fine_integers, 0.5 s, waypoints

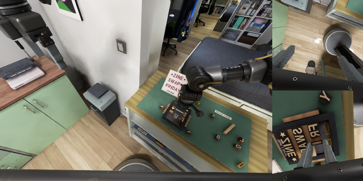R 427 -239 57, 0 0 -100, -80 60 0, 25. L 409 270 449, 0 0 -100, -52 -86 0, 110. Camera 127 1 640, 64 1 -77, 1 -100 0
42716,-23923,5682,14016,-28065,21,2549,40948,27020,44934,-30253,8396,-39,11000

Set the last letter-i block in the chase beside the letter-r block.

42720,-24244,3762,14080,-28089,-72,1349,40951,27070,44924,-30259,8389,-39,11000
